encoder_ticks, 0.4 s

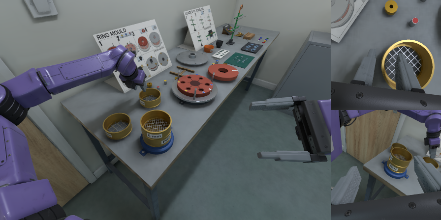R joints 154 66 41 120 25 -67 93, 378 -93 232, -16 95 -26, 87 26 41, 94. L joints -57 122 -117 94 66 79 17, 627 338 76, 49 4 -87, 8 -100 -1, 36. Torso joints 547. Base. Head 20 43. Camera 128 28 468, 69 25 -68, 34 -94 0
3800,2798,2518,3415,2337,1288,3103,94,1402,3433,712,3114,2797,2947,2241,36,547,0,0,2048,2275,2538

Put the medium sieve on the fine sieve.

3800,2798,2518,3414,2338,1287,3104,94,1378,3426,678,3135,2789,2884,2289,36,546,0,0,2048,2275,2538
